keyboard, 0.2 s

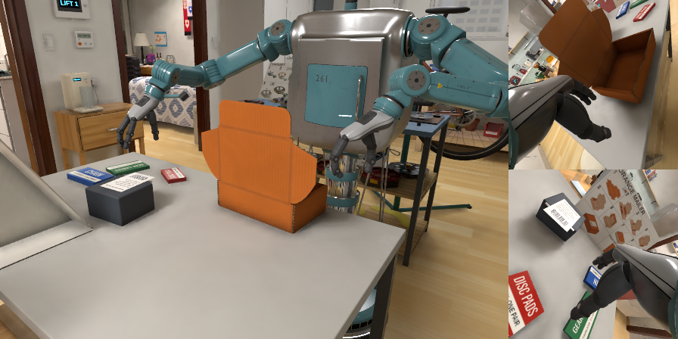R -346 289 1061, -12 99 10, -62 1 -78, 96, tips 15 -9 124, 21 103 125, 4 103 125. L 229 273 768, 0 100 -1, 96 0 28, 64, tips 15 -7 125, 21 -87 126, 4 -86 125. Base. Camera 415, 0 34 94, 100 -1 0

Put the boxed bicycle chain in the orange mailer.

R> a45 r1 w11 i1 j1
